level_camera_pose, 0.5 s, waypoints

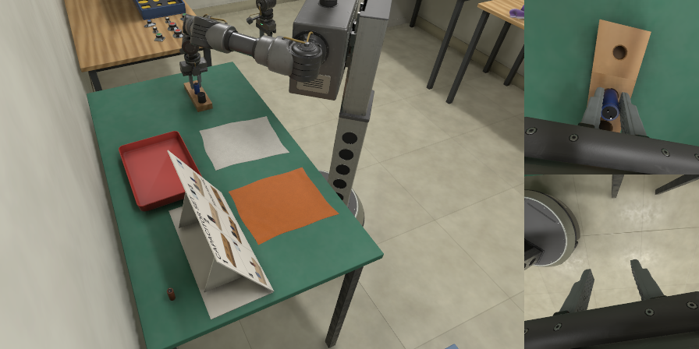R 22 924 1835, 0 100 1, -55 -1 84, 55. L -298 969 1526, -2 100 5, 92 0 39, 24. Base. Camera 1032, 0 71 70, 100 0 0
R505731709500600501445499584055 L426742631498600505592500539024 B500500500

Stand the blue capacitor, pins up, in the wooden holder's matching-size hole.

L426746631498600505592500539000
